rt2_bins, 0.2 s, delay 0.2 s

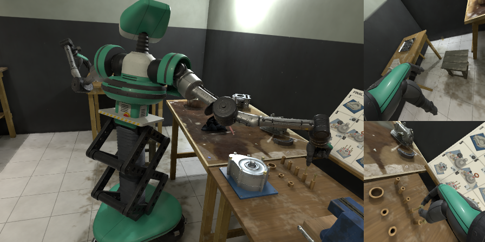R 113 -827 99, 0 0 -100, 97 -23 0, 1, tips 15 35 124, 16 57 125, 7 44 66, -10 41 59, -21 41 54. L 241 677 226, 0 0 -100, -100 0 0, 96, tips 15 12 123, 21 -106 124, 4 -106 125, -13 -107 122, -28 -104 102. Base. Camera -838 -746 581, 81 44 -39, 50 -86 6

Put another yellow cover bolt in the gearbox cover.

0 118 152 156 127 127 128 255 129 130 128 129 126 128 128 128 127 128 128 128 128 129 127 128 128 128 128 128 128 0 128 128 128 128 128 128 128 128 128 128 128 128 128 128 128 128 128 128
